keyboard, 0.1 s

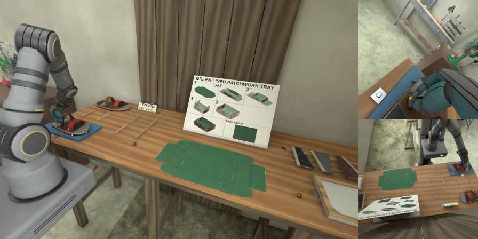R -584 436 787, 0 100 1, -93 0 38, 0, tips 13 32 104, 14 48 105, 5 37 60. Base. Camera 486, 1 45 89, 100 -3 0

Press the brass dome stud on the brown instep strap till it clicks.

> r4 thumb -1 -3 1 index 0 2 1
